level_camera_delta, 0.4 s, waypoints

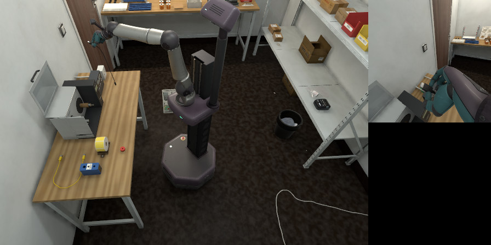R -573 777 1260, -66 72 -21, -30 0 96, 7, tips 18 29 106, 18 58 107, 7 44 68, -10 41 60, -22 41 54. Base. Camera 2115, 0 77 63, 100 0 0

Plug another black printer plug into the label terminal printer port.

R500499499501499500498t500501500i500497499m500500500r500500500l500500500 B500500500
